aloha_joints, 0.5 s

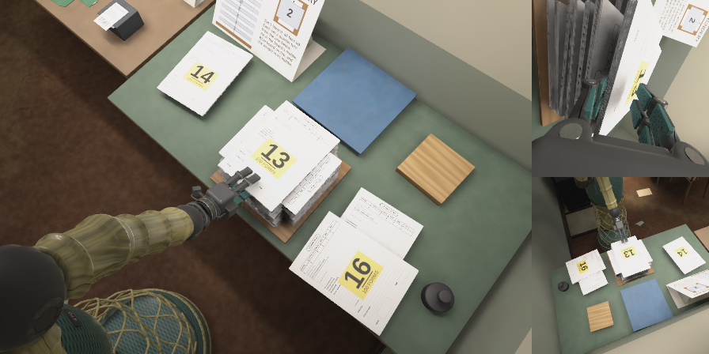R joints 149 -7 15 128 25 39 77, 751 -78 175, 84 0 -54, 54 0 84, 48. Torso joints 617. Base. Camera 568 -405 1160, 22 28 -93, 67 -74 -7
[2.593, -0.114, 0.267, 2.229, 0.430, 0.686, 1.349, 0.43, 0.617, 0.000, 0.000, 0.000]

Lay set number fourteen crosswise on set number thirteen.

[2.624, -0.113, 0.288, 2.296, 0.440, 0.722, 1.356, 0.42, 0.617, 0.000, 0.000, 0.000]
